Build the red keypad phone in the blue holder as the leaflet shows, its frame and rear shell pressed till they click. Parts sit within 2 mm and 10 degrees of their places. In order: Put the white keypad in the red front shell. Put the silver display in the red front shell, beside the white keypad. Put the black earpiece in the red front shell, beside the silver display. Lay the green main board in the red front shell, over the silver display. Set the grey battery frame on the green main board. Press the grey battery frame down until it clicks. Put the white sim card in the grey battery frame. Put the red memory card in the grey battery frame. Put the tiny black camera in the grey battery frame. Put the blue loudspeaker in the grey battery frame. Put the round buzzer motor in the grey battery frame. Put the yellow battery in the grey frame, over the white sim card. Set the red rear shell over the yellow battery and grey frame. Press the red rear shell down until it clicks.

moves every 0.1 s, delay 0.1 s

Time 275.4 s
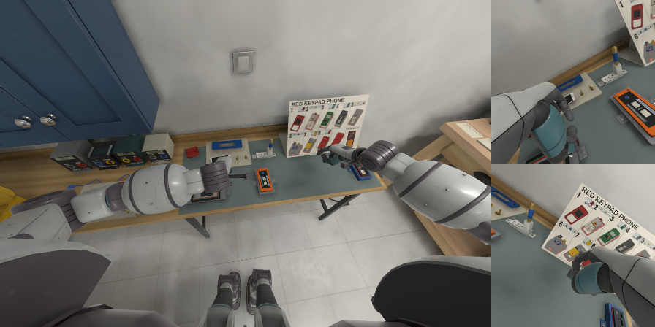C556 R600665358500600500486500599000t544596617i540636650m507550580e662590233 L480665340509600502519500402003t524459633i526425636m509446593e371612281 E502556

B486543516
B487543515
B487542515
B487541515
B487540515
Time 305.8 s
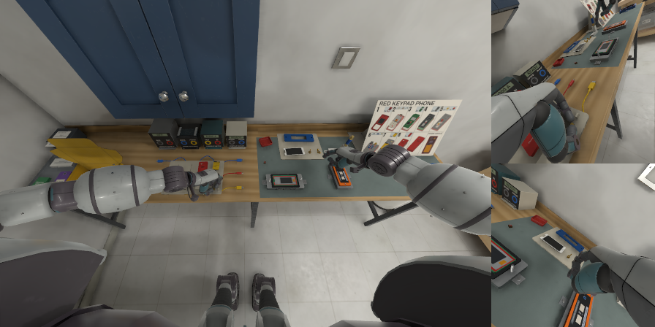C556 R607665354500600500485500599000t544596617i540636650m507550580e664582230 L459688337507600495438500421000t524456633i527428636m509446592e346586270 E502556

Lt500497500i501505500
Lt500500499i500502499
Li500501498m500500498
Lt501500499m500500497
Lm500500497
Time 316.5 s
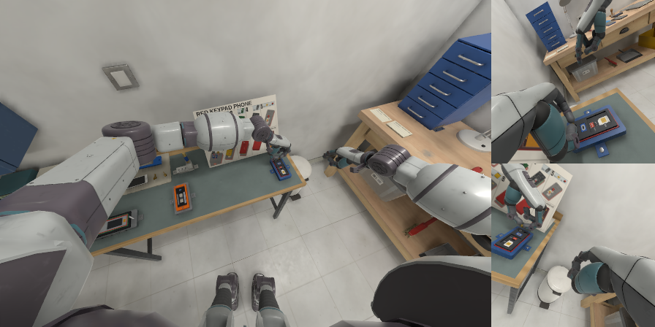C556 R607665354500600500485500599000t544596617i540636650m507550580e664582230 L543676377503600491410499457000t524455633i527431636m509446588e415592327 E502556

L504512503
L500507501
hold
hold
hold
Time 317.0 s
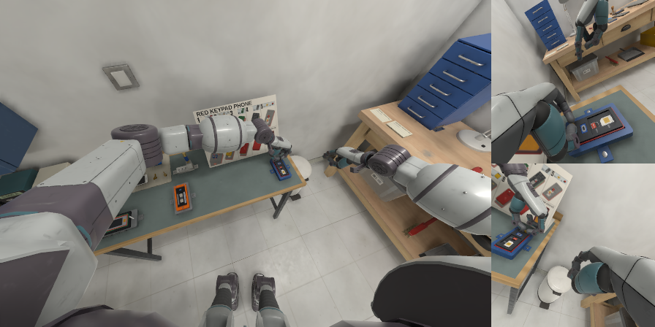C556 R607665354500600500485500599000t544596617i540636650m507550580e664582230 L544680378504600492410500457000t524455633i527431636m509446588e419595327 E502556

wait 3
L500502500
L499504501
L499505501
L500504501t501499499e501499501
Lt500499500i500501500e501498501
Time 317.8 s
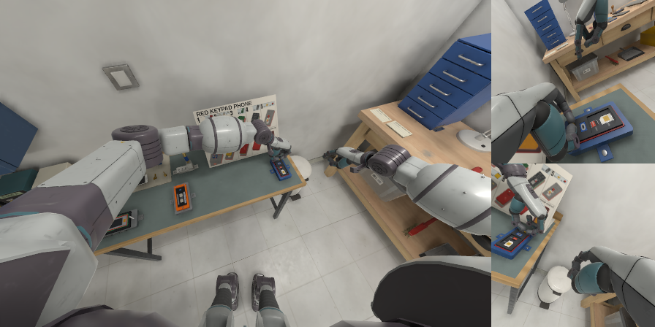C556 R607665354500600500485500599000t544596617i540636650m507550580e664582230 L544681378504600492410500457000t524455633i527431636m509446588e419595326 E502556

L500501500t500501500i500499500
hold
Lt500502500i500498500
Lt500503500i499496500m500500501
Lt500504500i499494500
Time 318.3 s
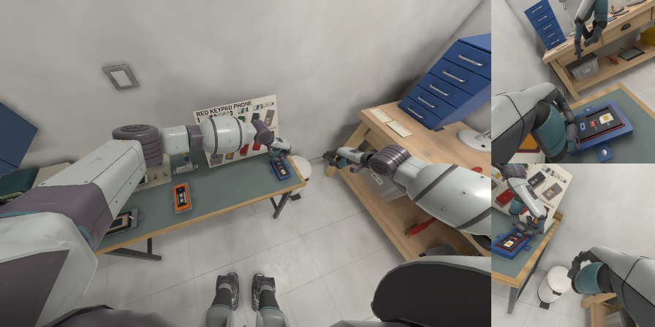C556 R607665354500600500485500599000t544596617i540636650m507550580e664582230 L544682378504600492410500457000t524456633i527430636m509446588e419595327 E502556

hold
Lt500503500i500498500
hold
Lt500501500
hold
Lt500499500
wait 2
L500493499t500499500
L497485498
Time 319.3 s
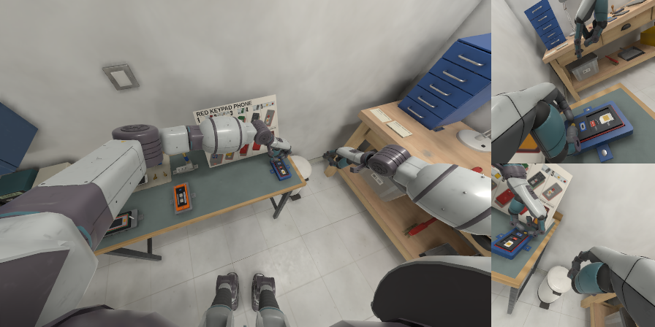C556 R607665354500600500485500599000t544596617i540636650m507550580e664582230 L544682378504600492410500457004t524459633i527425636m509446589e419595327 E502556

L488479491500501500500m500500501
L477480482500504500500t500502500i499498500m500500503
L468483474500509500500t500505500i499495500
L464485472501515500500t500509501i499492500m500500502e461483494
L464487471501518500500t500509502i499492500e464482494
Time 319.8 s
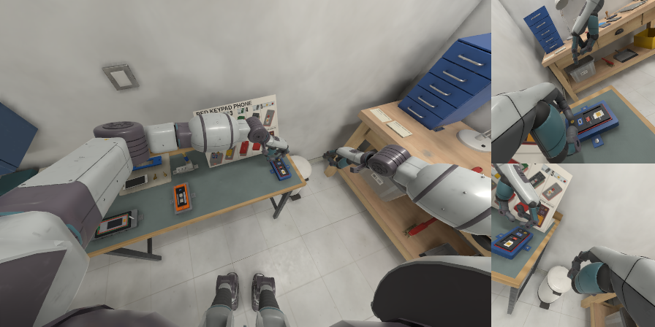C556 R607665354500600500485500599000t544596617i540636650m507550580e664582230 L536673372503600493407500462006t524461633i526422636m509446592e408591325 E502556

L467488473501519500500t500506500m500500501
L468490473500518501500
L468490474500517501500
L471491477500513500500
L476492481500509500500
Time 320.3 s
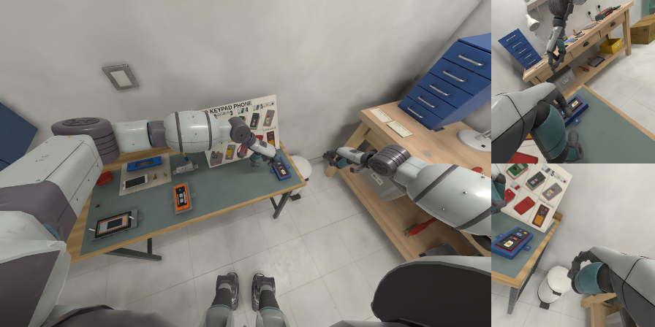C556 R607665354500600500485500599000t544596617i540636650m507550580e664582230 L519667358501600496400500492019t524469633i525414636m509446593e391584321 E502556

L483495486
L489496490
L495498495
hold
hold
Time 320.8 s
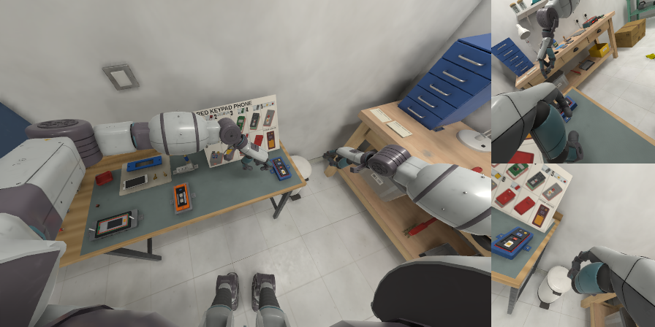C556 R607665354500600500485500599000t544596617i540636650m507550580e664582230 L511665351500600496400500500019t524469633i525414636m509446593e383582317 E502556

hold
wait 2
B499502501
B499505501
B498508502
B497510503
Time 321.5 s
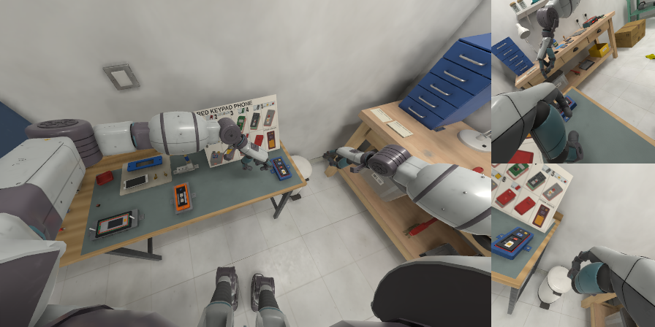C556 R606665354500600500485500599000t544596617i540636650m507550580e663582230 L511665351500600496400500500019t524469633i525414636m509446593e383582317 E502556

B496512504
B496514505
B495517506
B494519507
B493522507
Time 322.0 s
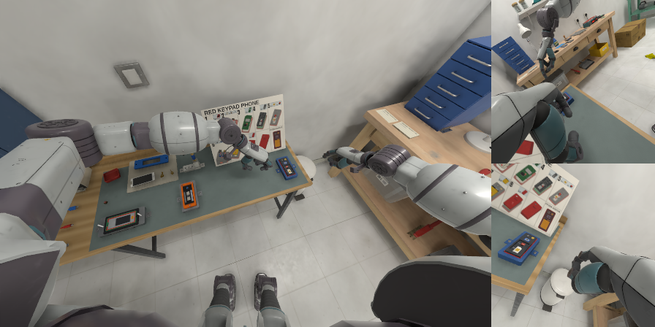C556 R606665354500600500485500599000t544596617i540636650m507550580e663582230 L511665351500600496400500499019t524469633i525414636m509446593e383582317 E502556

B493524507
B492526508
B492527509
B491529510
B491531510
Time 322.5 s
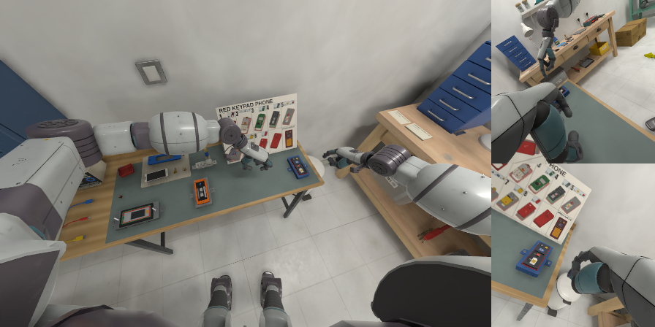C556 R607665354500600500485500599000t544596617i540636650m507550580e664582230 L511665351500600496400500499019t524469633i525414636m509446593e383582317 E502556

B490533511
B489535511
L499500500 B488537512
B488538512
B488539513
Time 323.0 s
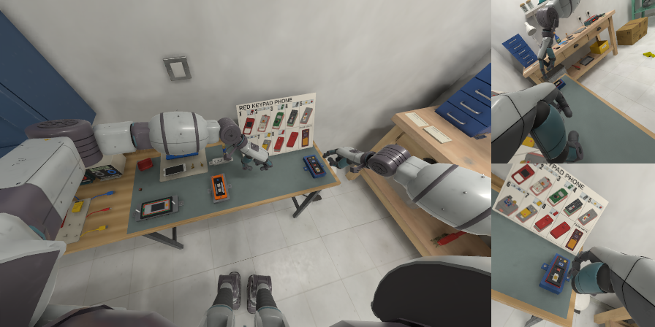C556 R607665354500600500485500599000t544596617i540636650m507550580e664582230 L511665351500600496400500499019t524469633i525414636m509446593e383582317 E502556

B488539513
B488540513
B488541513
B487542514
B486543514
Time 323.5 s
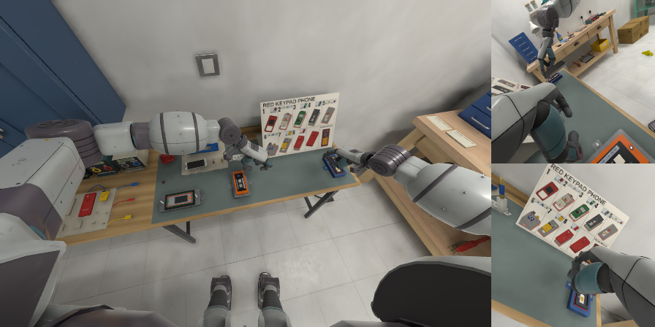C556 R607665354500600500485500599000t544596617i540636650m507550580e664582230 L511665351500600496400500499019t524469633i525414636m509446593e383582317 E502556

B486543514
B487543514
B487543514
B487543514
B487543514
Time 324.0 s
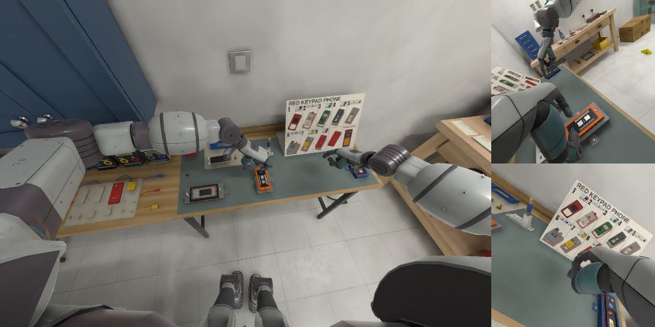C556 R607665354500600500485500599000t544596617i540636650m507550580e664582230 L511665352500600496400500499019t524469633i525414636m509446593e383582317 E502556

B487543514
B487542514
B487541514
B487541513
B488540513
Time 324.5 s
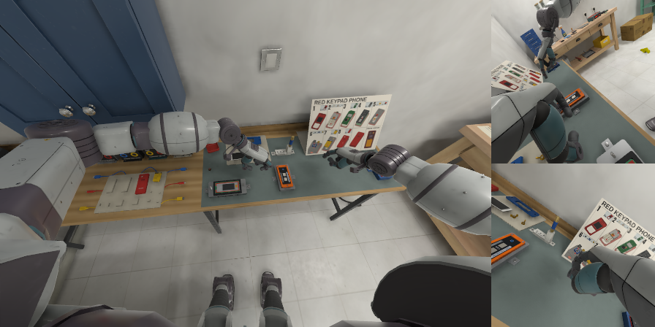C556 R607665354500600500485500599000t544596617i540636650m507550580e664582230 L511665351500600496400500499019t524469633i525414636m509446593e384582317 E502556

B488538512
B489537512
B489536512
B490534511
B490533511
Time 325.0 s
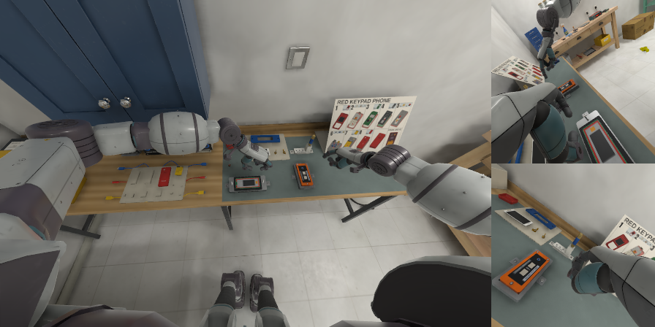C556 R607665354500600500485500599000t544596617i540636650m507550580e664582230 L511665351500600496400500499019t524469633i525414636m509446593e383582317 E502556

B490531510
B491529510
B492527509
B492525508
B493523507
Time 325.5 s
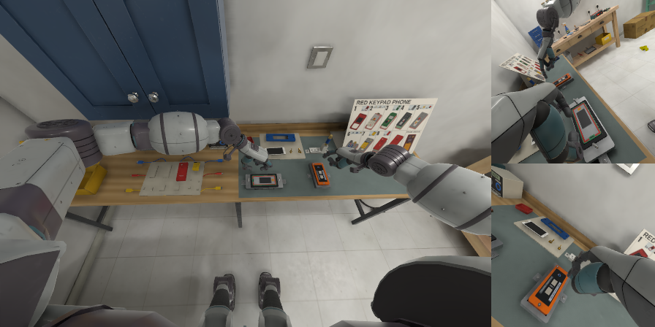C556 R607665354500600500485500599000t544596617i540636650m507550580e664582230 L511665352500600496400500499019t524469633i525414636m509446593e384582317 E502556

B494521507
B495519506
B495517505
B495514504
B496511504
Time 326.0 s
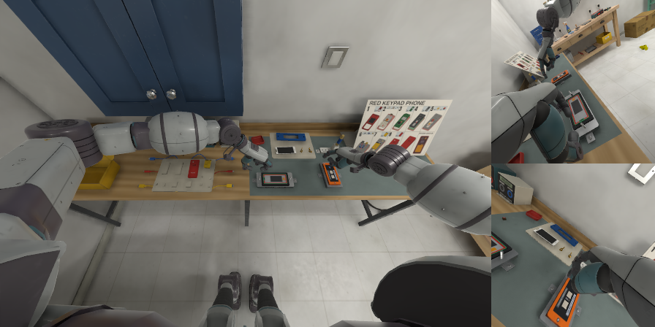C556 R607665354500600500485500599000t544596617i540636650m507550580e664582230 L511665351500600496400500499019t524469633i525414636m509446593e384582317 E502556

B497509503
B498507502
hold
B500502501
hold
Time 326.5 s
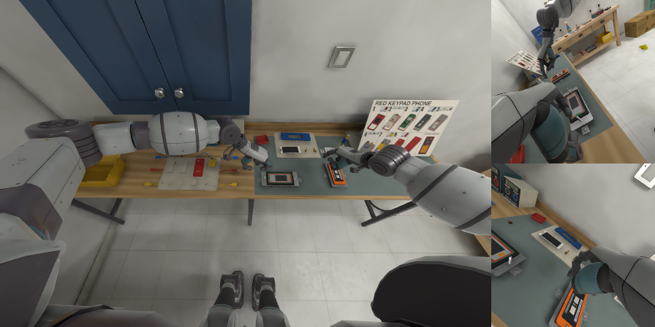C556 R607665354500600500485500599000t544596617i540636650m507550580e664582230 L511665351500600496400500499019t524469633i525414636m509446593e384582317 E502556

hold
hold
hold
L493501502
L485503506
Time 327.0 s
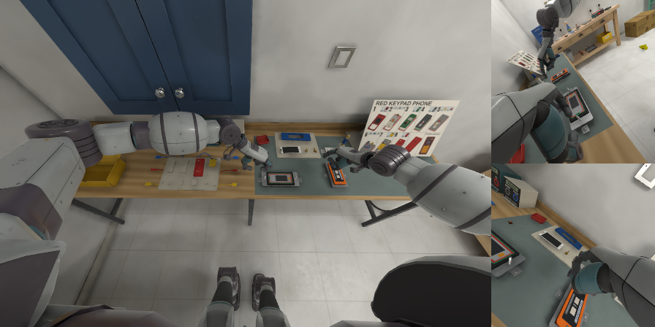C556 R607665354500600500485500599000t544596617i540636650m507550580e664582230 L511665351500600496400500500019t524469633i525414636m509446593e383582317 E502556

L473505510
L464506513
L455508517e476496484
L450509519e476495483
L447510520e477496482
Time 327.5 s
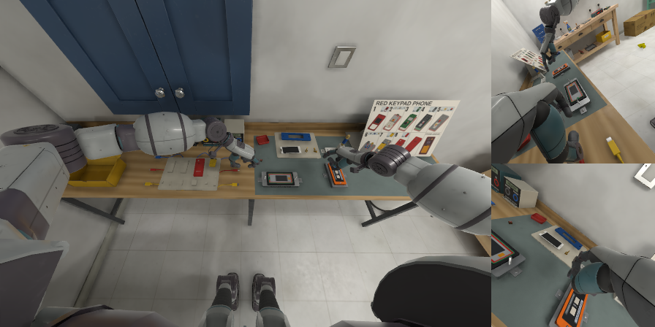C556 R607665354500600500485500599000t544596617i540636650m507550580e664582230 L494668358500600496400500500019t524469633i525414636m509446593e375581311 E502556

L447509520e479497482
L447510520e481498483
L448510520e483498485
L451509518e486499487
L456508517e489499489
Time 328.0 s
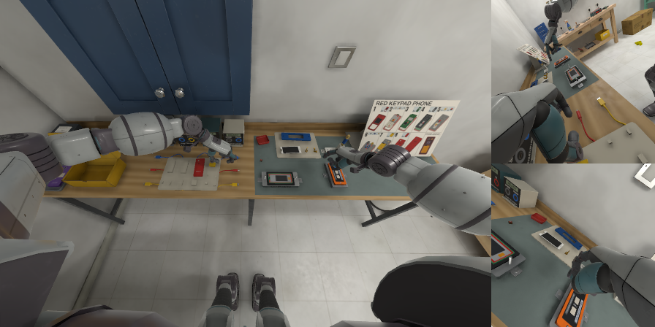C556 R607665353500600500485500599000t544596617i540636650m507550580e664582230 L467672367501600496400500500019t524469633i525414636m509446593e365580302 E502556

L464510513e494501492
L473512510
L485513505
L494512503
L499508501
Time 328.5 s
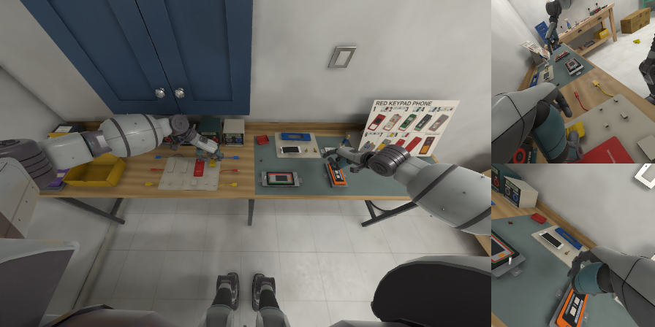C556 R607665354500600500485500599000t544596617i540636650m507550580e664582230 L453678372500600495400500500019t524469633i525414636m509446593e362581298 E502556

hold
hold
hold
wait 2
L501507500
L501513500
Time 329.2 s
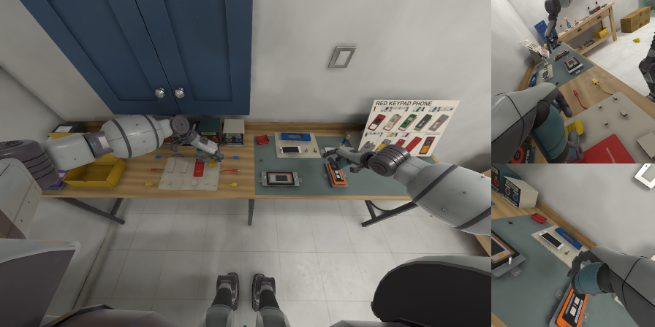C556 R607665354500600500485500599000t544596617i540636650m507550580e664582230 L453679373500600495400500500019t524469633i525414636m509446593e362582298 E502556

L501516500
L500513501
hold
hold
L500500500
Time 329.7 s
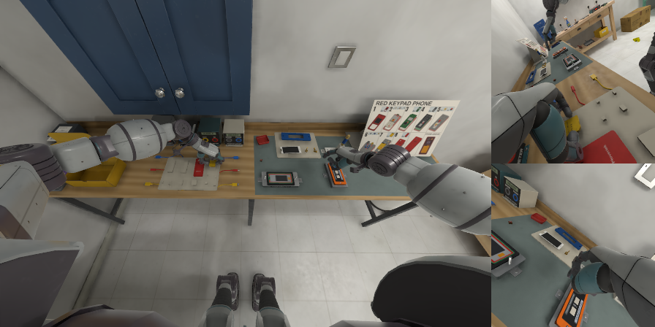C556 R607665354500600500485500599000t544596617i540636650m507550580e664582230 L453685373500600495400500500019t524469633i525414636m509446593e365585299 E502556

Lt500498500i500502500
Lt501495500i501506500
hold
Lt500497500i501506500
Lt500501499i500502499
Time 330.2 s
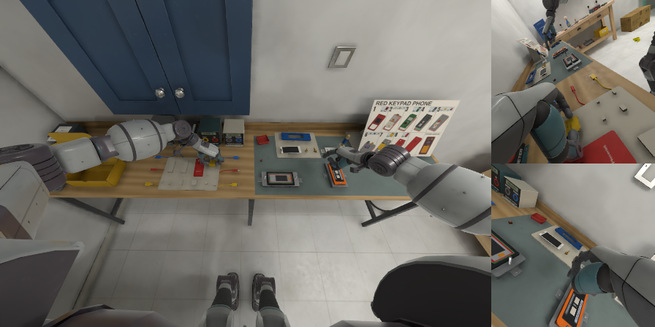C556 R607665354500600500485500599000t544596617i540636650m507550580e664582230 L453685373500600495400500500014t524467634i526418636m509446593e364585299 E502556

Lt500499499i500503498m500500497
Lt500498498m500501496
Lt500496499i500503499m500501496
Lm500500496
Li501504499m500500496
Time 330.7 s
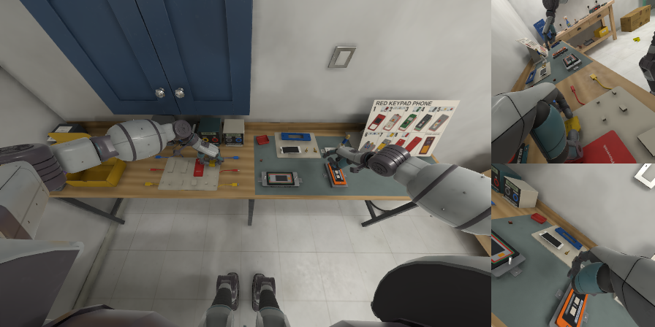C556 R607665354500600500485500599000t544596617i540636650m507550580e664582230 L453685373500600495400500500014t524467633i526419636m509446589e364585299 E502556

Lm500500496
hold
Lm500499498
hold
L500496500
L501489500
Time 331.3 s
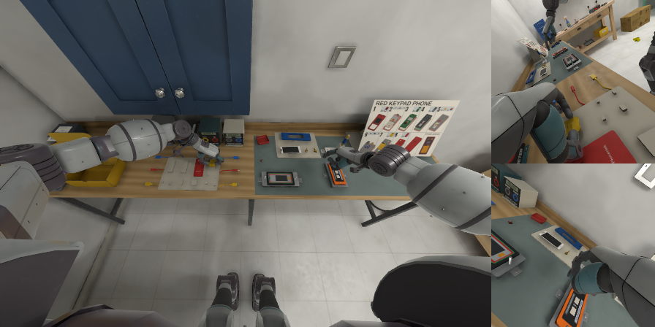C556 R607665354500600500485500599000t544596617i540636650m507550580e664582230 L453685373500600495400500500015t524467634i526419636m509446583e364585299 E502556

L506479498e495488501
L516472494e495485503
L529473488500497500500e497487504
L542481483499494500500e502492506
L550487479499490500500e506495509
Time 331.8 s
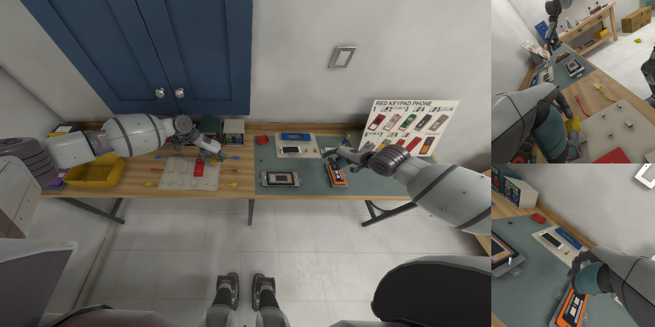C556 R607665354500600500485500599000t544596617i540636650m507550580e664582230 L459675371500600496400500498015t524467634i526419636m509445583e363580300 E502556

L554488479499487499500e508496510
L554490478499485499500
L554488479499484499500
L551489479499485500500
L548490479499487499500
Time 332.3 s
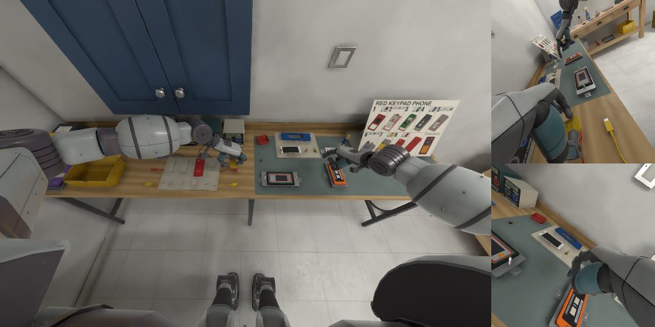C556 R607665354500600500485500599000t544596617i540636650m507550580e664582230 L486669360501600494403500476015t524467634i526419636m509445583e367579305 E502556

L542492482500491499500
L535493485500494499500
L526495490500496500500
L518496493
L510498496
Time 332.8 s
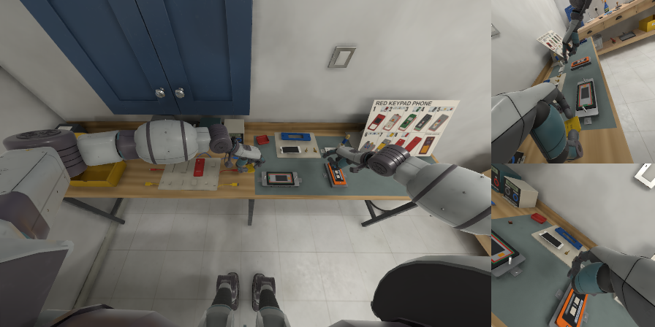C556 R607665354500600500485500599000t544596617i540636650m507550580e664582230 L506665352503600494408500461015t524467634i526419636m509445583e375584310 E502556

L505499498
hold
hold
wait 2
B501498499
B502495499
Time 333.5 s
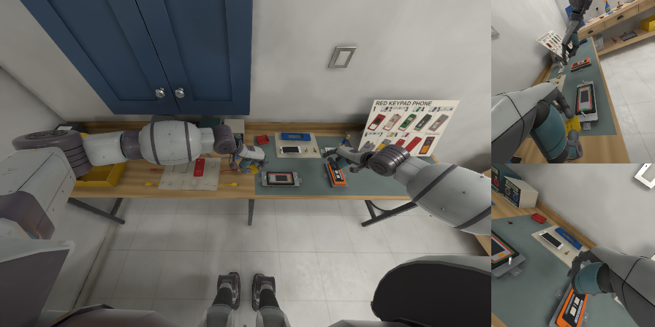C556 R607665354500600500485500599000t544596617i540636650m507550580e664582230 L508665351503600494408500461015t524467634i526419636m509445583e377585311 E502556

B502492498
B503490497
B504488496
B505485495
B505482495
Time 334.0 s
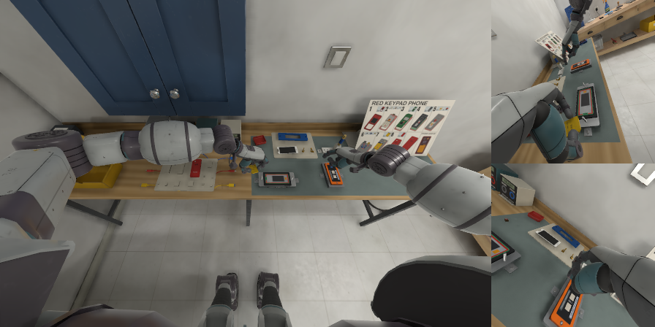C556 R607665354500600500485500599000t544596617i540636650m507550580e664582230 L508665351503600494408500461015t524467634i526419636m509445583e377585311 E502556

B505480494
B506478494
B507476492
B508474492
B509472491
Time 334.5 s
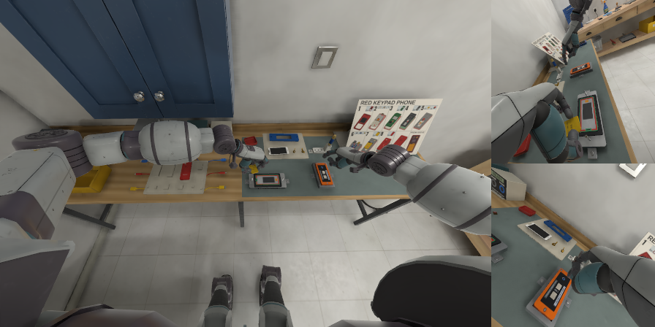C556 R607665354500600500485500599000t544596617i540636650m507550580e664582230 L508665351503600494408500461015t524467634i526419636m509445583e377585311 E502556

B509470491
B509468490
B510466490
B511464489
B511463489
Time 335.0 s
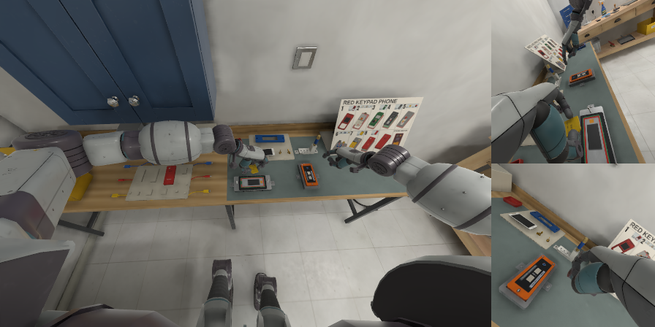C556 R607665354500600500485500599000t544596617i540636650m507550580e664582230 L509665351503600494408500461015t524467634i526419636m509445583e377585311 E502556

B511462489
B511461488
B512460488
B512459487
B512458487
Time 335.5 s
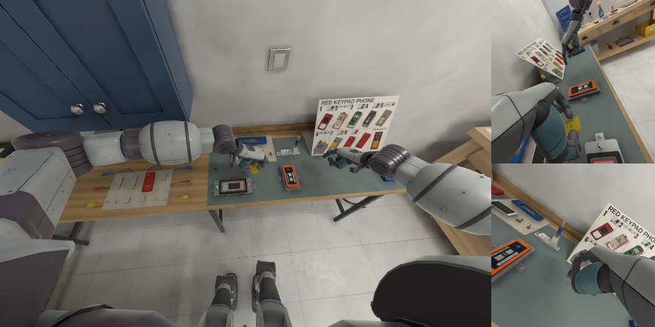C556 R607665354500600500485500599000t544596617i540636650m507550580e664582230 L509665351503600494408500461015t524467634i526419636m509445583e377585311 E502556

B512457487
B513457487
B513457487
B513456487
B513456487
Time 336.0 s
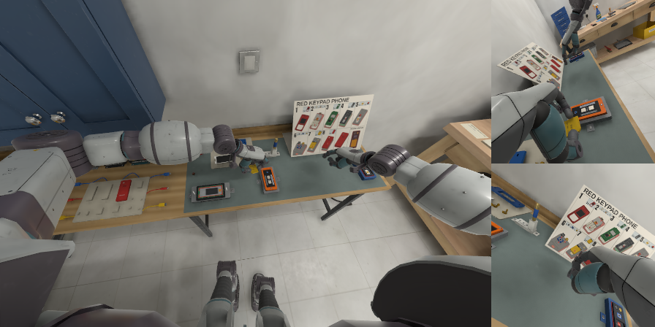C556 R607665354500600500485500599000t544596617i540636650m507550580e664582230 L508665351503600494408500461015t524467634i526419636m509445583e377585311 E502556

B513457487
B512457487
B512458487
B512458487
B512459487
